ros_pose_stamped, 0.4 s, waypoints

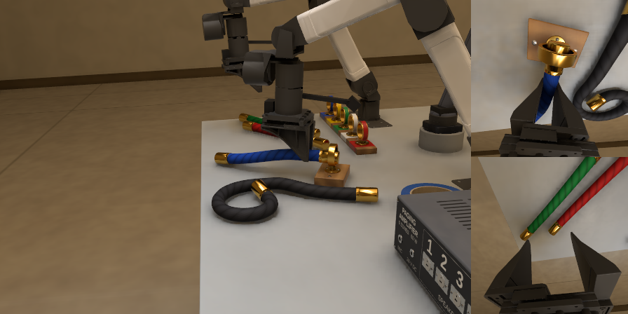R 400 -297 127, -4 3 -100, 2 100 3, 75. L 367 108 52, 4 -2 -100, 49 87 0, 22. Camera 624 1015 383, -11 -94 -33, -99 13 -5
right_pose: {position: {x: 0.3996, y: -0.2968, z: 0.1274}, orientation: {x: -0.011, y: -1.000, z: -0.014, w: 0.022}}
right_gripper: {position: 0.0750}
left_pose: {position: {x: 0.3675, y: 0.1084, z: 0.0515}, orientation: {x: 0.253, y: 0.967, z: -0.005, w: 0.021}}
left_gripper: {position: 0.0221}

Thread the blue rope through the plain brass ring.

right_pose: {position: {x: 0.3995, y: -0.2966, z: 0.1273}, orientation: {x: -0.010, y: -1.000, z: -0.014, w: 0.022}}
left_pose: {position: {x: 0.3432, y: 0.1234, z: 0.0524}, orientation: {x: 0.253, y: 0.967, z: -0.005, w: 0.019}}
left_gripper: {position: 0.0121}
